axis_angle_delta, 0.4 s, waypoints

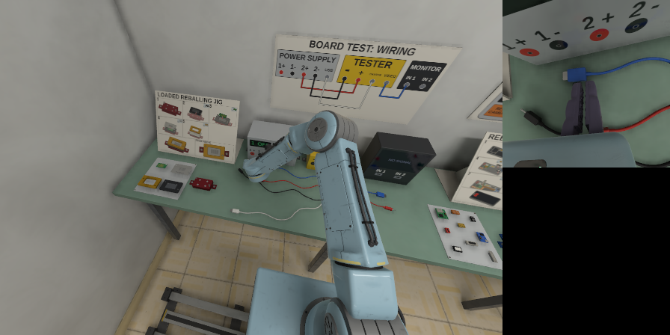R 634 271 38, 72 -2 -70, -3 -100 0, 4. Base. Camera 16 200 748, 64 13 -76, 20 -98 0

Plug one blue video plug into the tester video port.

position: 4.2 0.8 -1.2; rotation: 0.10 -0.99 -0.05 2.4; gripper: 0.7
base: 0.0 0.0 0.0
